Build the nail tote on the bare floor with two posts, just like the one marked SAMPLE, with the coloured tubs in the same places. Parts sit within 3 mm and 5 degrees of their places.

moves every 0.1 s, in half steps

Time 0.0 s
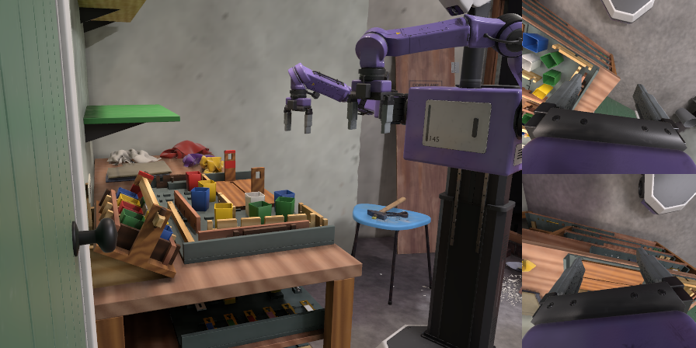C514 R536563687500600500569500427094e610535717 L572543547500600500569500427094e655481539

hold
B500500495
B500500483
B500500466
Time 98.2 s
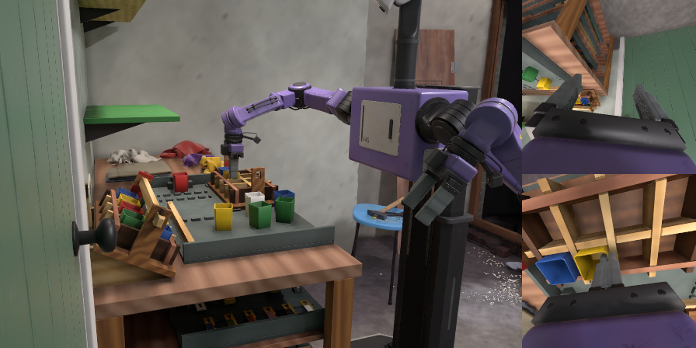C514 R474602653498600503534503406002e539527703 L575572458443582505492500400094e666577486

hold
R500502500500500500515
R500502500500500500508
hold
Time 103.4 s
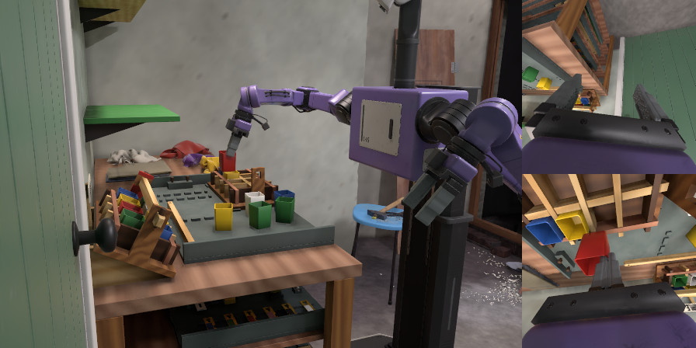C514 R474579639466594491534503406002e546531707 L575572458443582505492500400094e666577486

R559536475
R530522487
hold
hold
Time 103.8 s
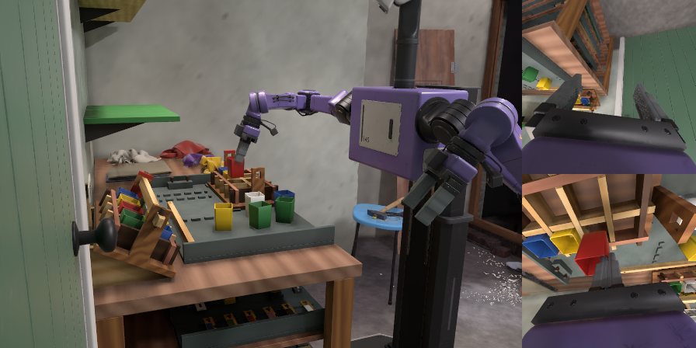C514 R479583636467594491534503406002e548534708 L575572458443582505492500400094e666577486

hold
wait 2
R501522501
R503548503
R504572504499498501500
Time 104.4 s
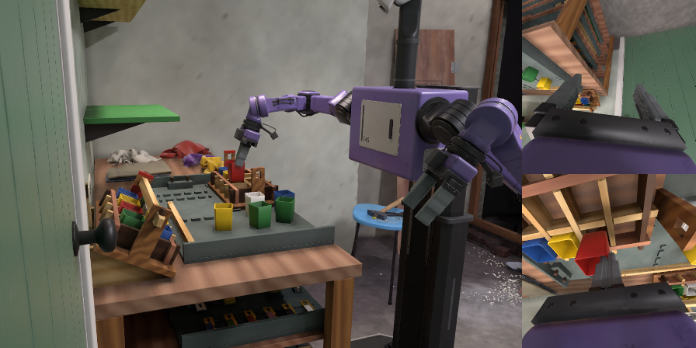C514 R480587636467594491534503406002e548535708 L575572458443582505492500400094e666577486

R503576503
R503566500
R500550500500500500500
R501528499
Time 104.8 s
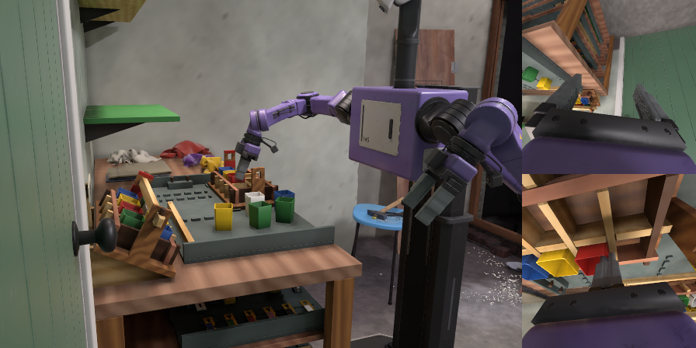C514 R480599637467594491535503406002e548536709 L575572458443582505492500400094e666577486

hold
hold
hold
hold
R500500500500500500514
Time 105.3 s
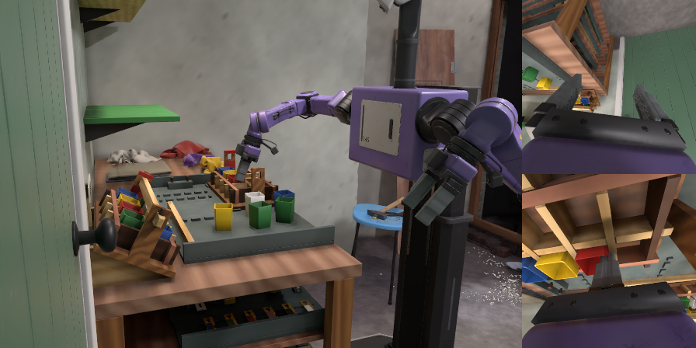C514 R480600637467594491535503406002e548536708 L575572458443582505492500400094e666577486

R500500500500500500508
hold
hold
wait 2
R500480500
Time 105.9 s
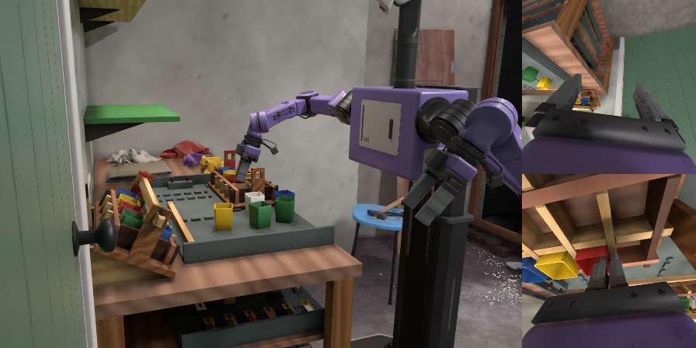C514 R480600637467594491535503406009e548536708 L575572458443582505492500400094e666577486

R500456497501500499503
R506424478502500494500
R516408455503500487508
R524406428507502480500e433402449
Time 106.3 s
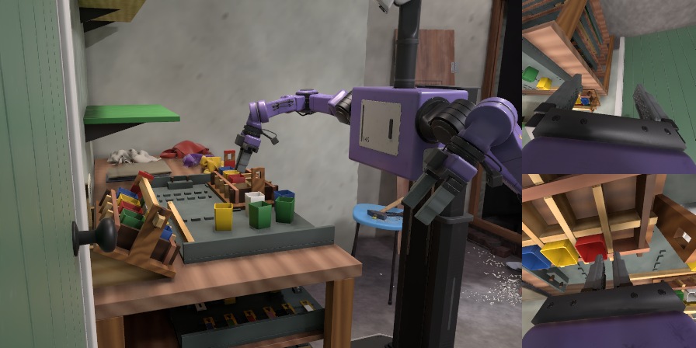C514 R481589634470595491535503406017e545532707 L575571458443582505492500400094e666577486

R531418407511502472500e422384428
R538446392512502468500
R541472381513500464500
R544496376512502462500
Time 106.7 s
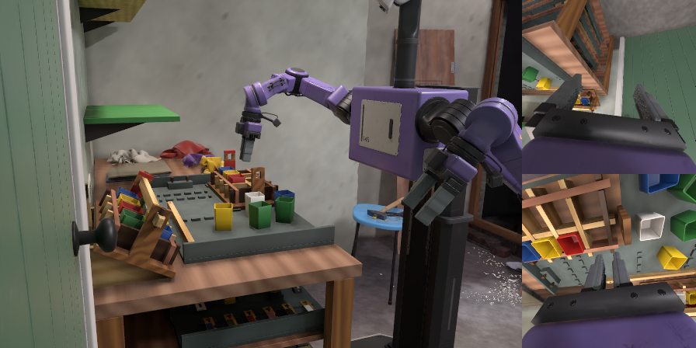C514 R487578616487599499534503406017e531511691 L575572458443582505492500400094e666577486

R544512376512502462500e429440357
R542542387511502467500e436478368
R537572402510500471500e441510380
R528598426506500478500e449532401
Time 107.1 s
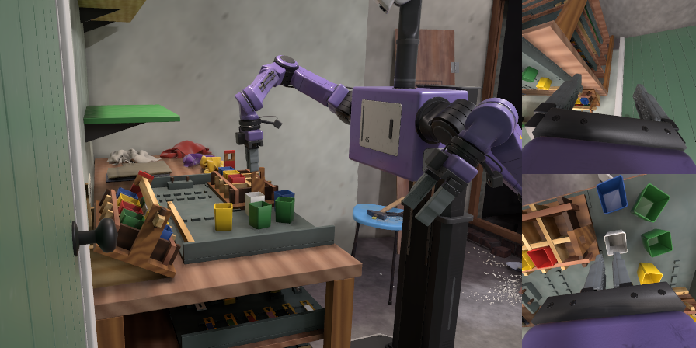C514 R494582597506600506534504406017e519504667 L575572458443582505492500400094e666577486

R519606445503500484500e459544423
R512578468
R506542484
R503512497499500499500
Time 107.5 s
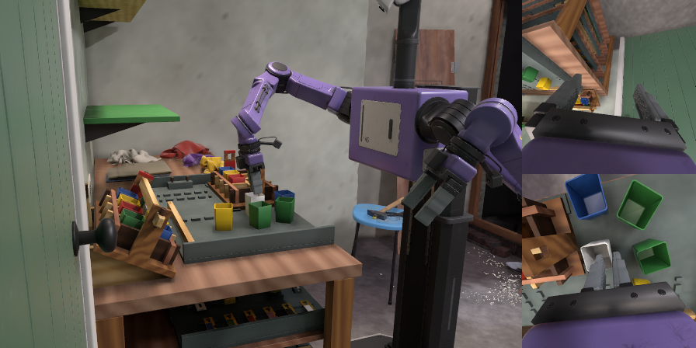C514 R497598588515598509534503406017e513510656 L575572458443582505492500400094e666577486

hold
hold
hold
hold
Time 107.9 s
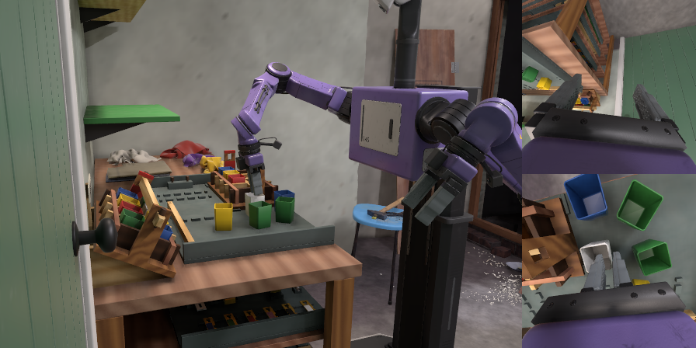C514 R497598588516598509534503406017e513510656 L575572458443582505492500400094e666577486

hold
R503526500
R503546500499502501500
R501546501
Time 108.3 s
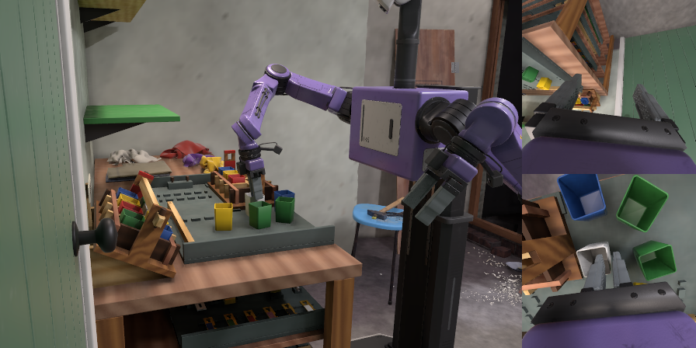C514 R497603588516598508533503406017e513512655 L575572458443582505492500400094e666577486

hold
R500504500500500500500
hold
R500498500500500500482
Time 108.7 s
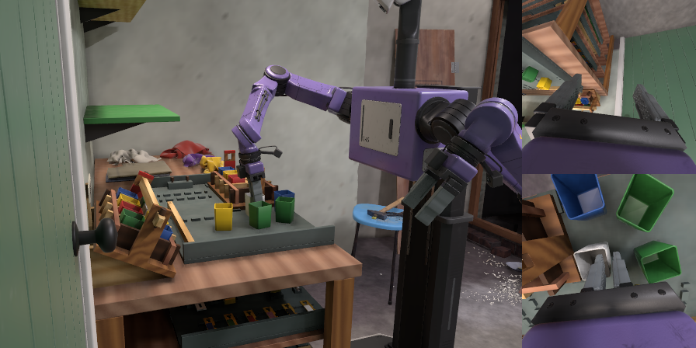C514 R497605588515598508533503406017e512513655 L575572458443582505492500400094e666577486

R500500500
hold
hold
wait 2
R500496500
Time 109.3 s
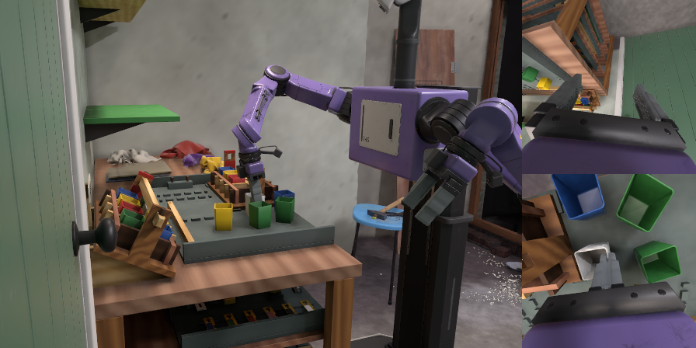C514 R497605588515598508533503406002e512513655 L575572458443582505492500400094e666577486

R500482500e502496507
R499442504e511478515
R499400507e521458524
R499372513e530444529
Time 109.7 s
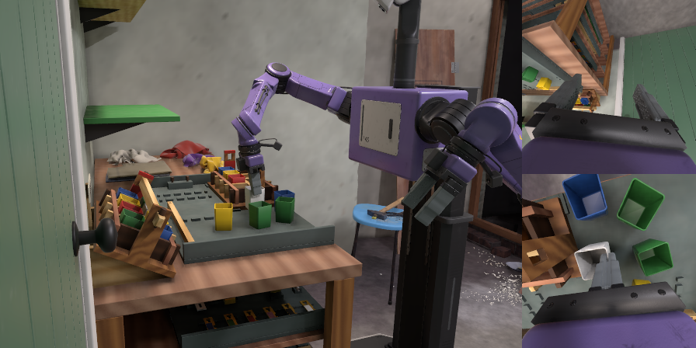C514 R497596589515599508533502406002e514509658 L575572458443582505492500400094e666577486

R501362514e534442528
R500362518e536444526
R496370526e536450526
R492400554e535468548
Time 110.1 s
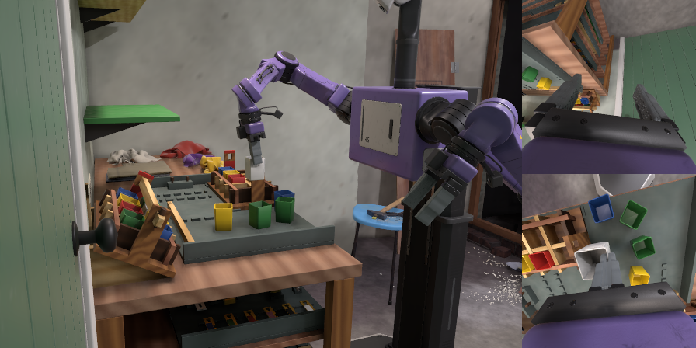C514 R497572592515599508533502406002e520499663 L575572458443582505492500400094e666577486

R490436587e535492572
R489472618e537516594
R487492633e540532602
R484508638e541544601
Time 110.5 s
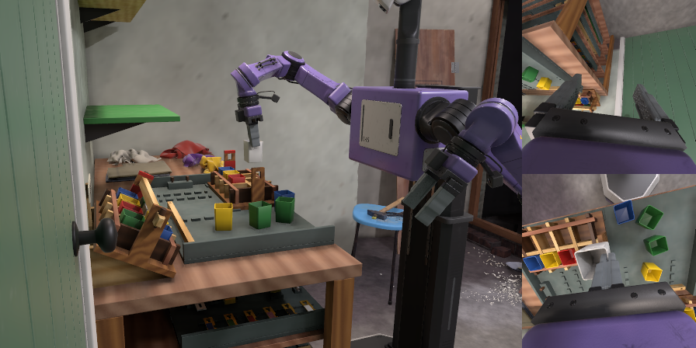C514 R495564610515599507533502406002e527500679 L575572458443582505492500400094e666577486

R484520636503498500500e544554595
R485534631e545566588
R486546630
R486552630
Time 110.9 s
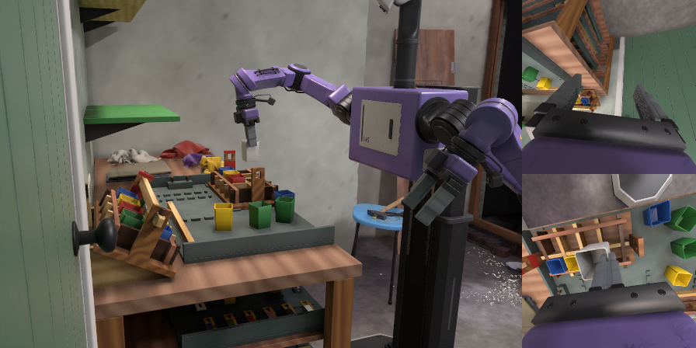C514 R492569633515599508534502406002e536512696 L575572458443582505492500400094e666577486

R486556627
R487564614
R490568596
R494552561
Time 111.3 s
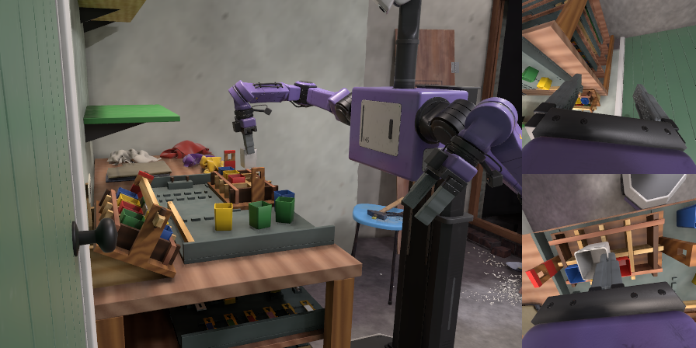C514 R490580654515599507534502406002e544527706 L575571458443582505492500400094e666577486

R496530531
hold
R500502503
hold
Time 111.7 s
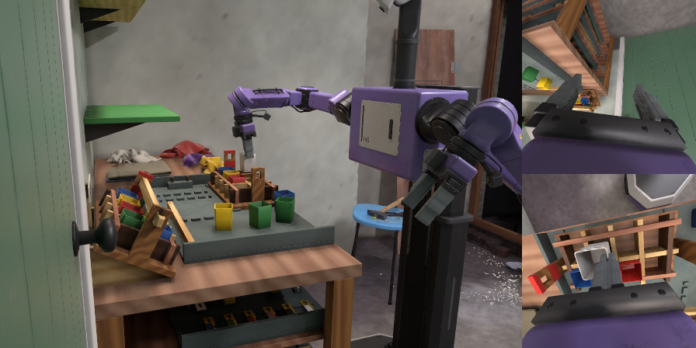C514 R490584658515598509534503406002e546531707 L575572458443582505492500400094e666577486

hold
hold
hold
hold
R501526501
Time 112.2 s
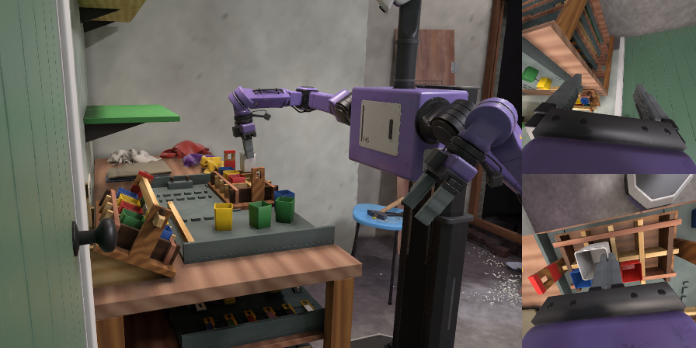C514 R490583658515598508534503406002e546531707 L575572458443582505492500400094e666577486

R501552501
R503576503
R500576500
R500566500
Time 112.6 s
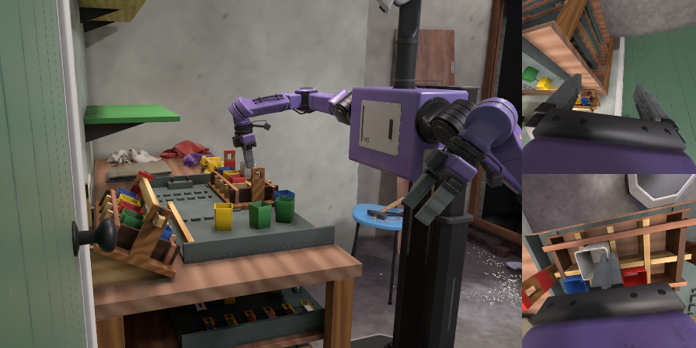C514 R490593658516598509534503406002e546532707 L575572458443582505492500400094e666577486

R500550500
R500528500
hold
R500502500
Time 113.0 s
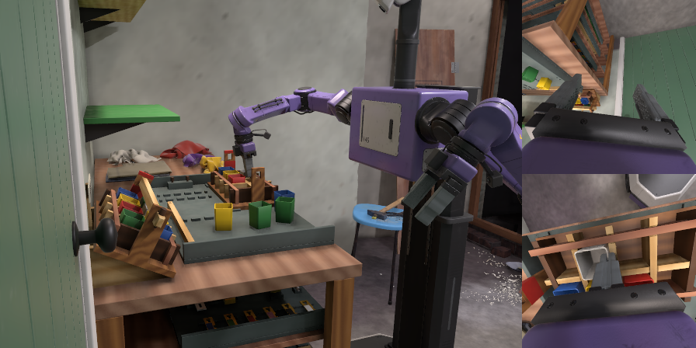C514 R490601658515598509534503406002e545532707 L575572458443582505492500400094e666577486

hold
hold
R500502500500500500515
R500502500500500500508
hold
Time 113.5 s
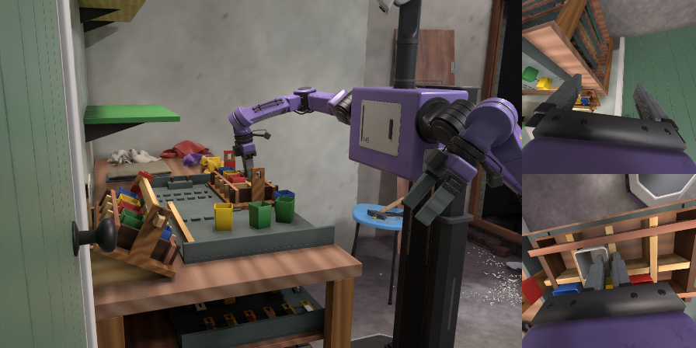C514 R490601658515598509534503406015e545532707 L575572458443582505492500400094e666577486

hold
R500498500
hold
hold
hold
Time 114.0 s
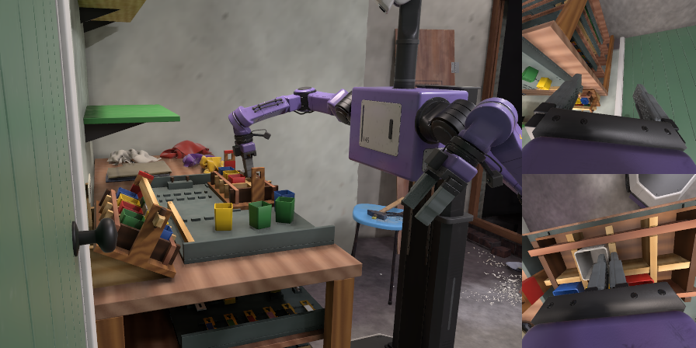C514 R490601658515598509534503406009e545532707 L575572458443582505492500400094e666577486

R500478500
R503454497
R513430477499498501500
R525422450497496503500
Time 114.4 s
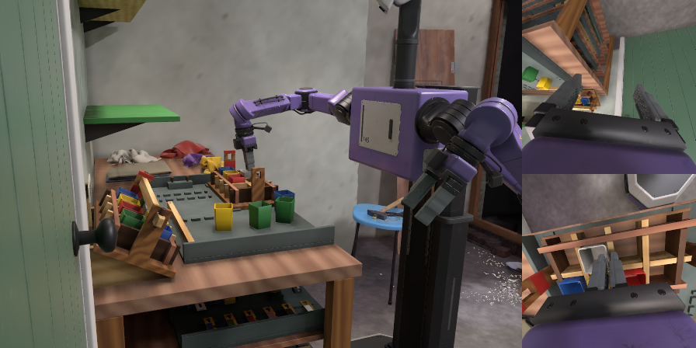C514 R491593656514599508534503406009e546532707 L575572458443582505492500400094e666577486

R539428423495494506500
R550442405495494506508
R555456396493494507500
R555460393492494506500e472450475
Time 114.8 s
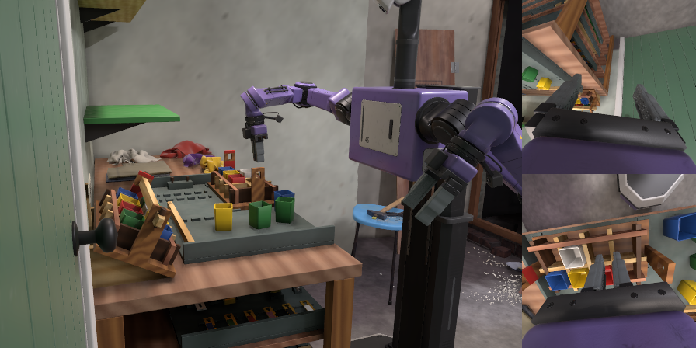C514 R498583642510599506538502407017e544526705 L575572458443582505492500400094e666577486

R556466392492494506500e468446469
R557474390492494506500
R557486388491494508500
R556500389491494508500
